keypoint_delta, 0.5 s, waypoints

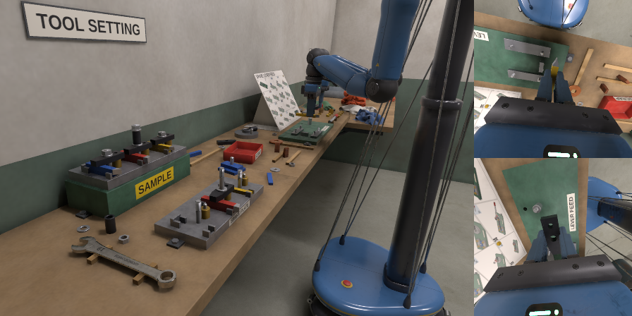R 396 248 1527, 0 100 0, 90 0 -44, 27. L 318 248 1306, 0 100 0, -44 0 -90, 11. Base. Camera 375, 1 33 94, 100 -3 0

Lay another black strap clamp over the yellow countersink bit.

R500499499507500497491500505 L500500499502499505498499497 B500630499
